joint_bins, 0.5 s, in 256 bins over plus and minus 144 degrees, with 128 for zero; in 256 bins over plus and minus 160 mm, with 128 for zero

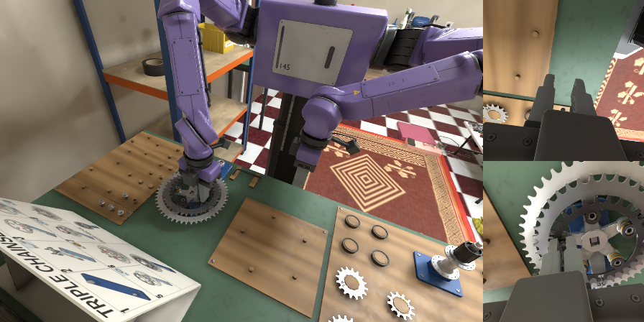R joints 120 7 25 93 -31 -45 59, 510 -140 68, -1 0 -100, -6 -100 0, 8. L joints 113 35 54 125 -66 -71 13, 373 87 127, 0 0 -100, -100 -1 0, 24. Torso joints 817. Base. Camera 840 99 546, -70 -28 -65, -43 90 8

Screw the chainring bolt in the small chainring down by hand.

131 118 119 128 149 134 169 1 128 128 128 128 128 128 128 65 128 128 128 128
